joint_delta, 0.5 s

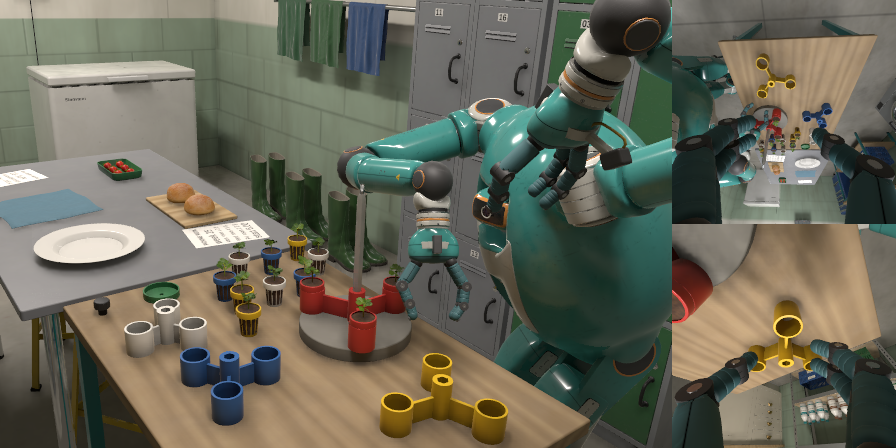R joints 97 18 -68 114 65 -78 -60, 302 184 134, 3 44 -90, -99 10 2, 57, tips 0 -38 146, 12 37 147, -12 37 147. L joints 89 138 -49 96 -34 101 26, 298 464 441, 18 -40 -90, 91 42 0, 61, tips 0 40 146, 12 -38 147, -12 -39 147. Torso joints 409. Base. Camera 616 1172 675, -13 -93 -35, -99 12 3

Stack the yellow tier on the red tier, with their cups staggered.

R471393471387338605549501t500500500i500500500m500499500 L500500500500500500501501t500501500i500500500m500499500 B500500500
